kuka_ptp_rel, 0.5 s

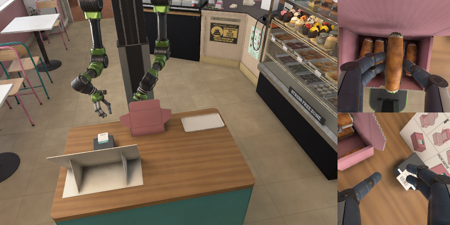R joints 15 7 95 37 -114 10, 556 -212 193, 53 37 -76, 81 -49 33, 45, tips 0 -31 145, 12 31 147, -12 30 146. L joints -22 2 91 34 -64 97, 523 3 119, 34 0 -94, 0 -100 0, 28, tips 0 24 145, 12 -22 147, -12 -22 147. Torso joints 781. Base. Camera 1808 10 1123, -78 10 -62, 16 99 -4

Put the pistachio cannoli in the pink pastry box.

R: GRIP(44.6)
L: PTP_REL {A1 0.03, A2 0.66, A3 -6.61, A4 1.87, A5 4.87, A6 -3.88}
L: GRIP(13.6)
